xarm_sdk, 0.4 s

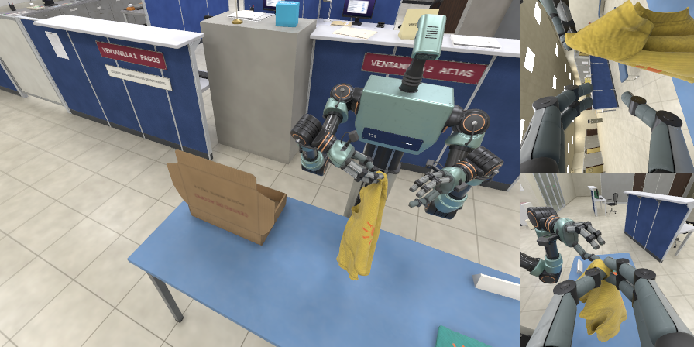R 564 -24 610, 8 94 -34, 100 -7 3, 0, tips 0 -7 146, 12 3 147, -12 2 146. L 543 94 561, 75 -63 -21, -16 14 -98, 40, tips 0 29 145, 12 -28 146, -12 -28 146. Base. Camera 1195 -53 1122, -66 -35 -67, -45 89 -2
right.set_servo_cartesian([563.8, -24.3, 610.0, 175.8, -69.9, 89.6])
right.set_gripper_position(0)
right.move_thumb(0.0, -6.8, 145.7)
right.move_index(11.5, 3.2, 147.3)
right.move_middle(-11.5, 1.8, 146.2)
left.set_servo_cartesian([542.6, 93.9, 560.6, -102.2, 0.2, -130.2])
left.set_gripper_position(272)
left.move_thumb(0.0, 29.2, 145.3)
left.move_index(11.5, -28.4, 146.5)
left.move_middle(-11.5, -28.2, 146.2)
base.move(0.0, 0.0, 0.0)

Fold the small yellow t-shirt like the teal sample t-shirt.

right.set_servo_cartesian([563.8, -24.3, 610.2, 175.8, -69.9, 89.6])
right.set_gripper_position(1)
right.move_thumb(0.0, 25.5, 124.0)
right.move_index(11.5, -24.2, 130.5)
right.move_middle(-11.5, -22.5, 131.5)
left.set_servo_cartesian([542.7, 93.9, 560.5, -102.2, 0.2, -130.2])
left.set_gripper_position(269)
left.move_thumb(0.0, 29.0, 145.3)
left.move_middle(-11.5, -28.2, 146.1)
base.move(0.2, 0.1, 0.0)
